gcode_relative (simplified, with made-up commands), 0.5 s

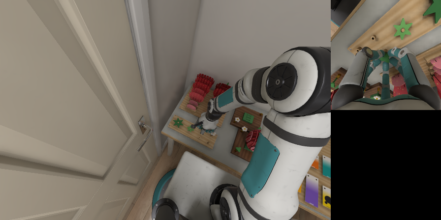R 395 174 50, 0 0 -100, 100 -1 0, 20, tips 0 -18 146, 19 -5 148, 10 14 146, -11 15 146, -21 -5 147. Base. Camera 0 220 831, 44 24 -87, 48 -88 0

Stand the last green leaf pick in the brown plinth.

G91 G1 X10.4 Y-5.9 Z48.2 A0.0 B0.0 C0.0 S17.1
M100 (index) 1.4 -0.2 0.5
M100 (middle) 0.1 1.5 0.7
M100 (little) -0.8 -1.5 1.0
